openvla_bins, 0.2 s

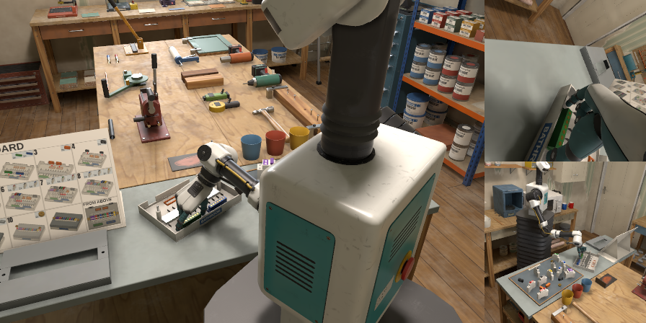R -155 176 1205, -19 70 69, -69 40 -60, 56, tips 14 -3 124, 14 93 126, 6 44 66, -10 41 58, -22 41 53. Base. Camera 812, -1 -85 -53

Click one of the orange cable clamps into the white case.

128 122 125 128 128 128 146 128 130 128 128 128 128 128 128 130 128 129 131 129 127 130 128 128 128
